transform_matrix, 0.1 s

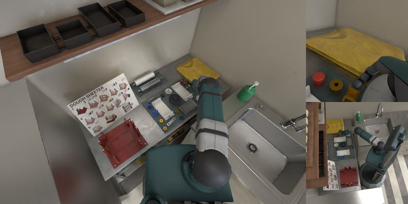R 770 -138 33, 32 33 -89, 71 -71 -1, 28, tips 15 17 124, 15 76 126, 6 44 74. Base. Camera 9 174 971, 53 1 -85, 1 -100 0
matrix: 0.630 0.708 0.317 0.770 0.629 -0.706 0.325 -0.138 0.454 -0.005 -0.891 0.033; gripper: 0.028; thumb: 0.015 0.017 0.124; index: 0.015 0.076 0.126; middle: 0.006 0.044 0.074
base: 0.000 0.000 0.000

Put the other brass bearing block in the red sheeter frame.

matrix: 0.632 0.706 0.319 0.770 0.629 -0.708 0.322 -0.138 0.453 -0.003 -0.892 0.033; gripper: 0.021; thumb: 0.015 0.022 0.124; index: 0.015 0.071 0.126
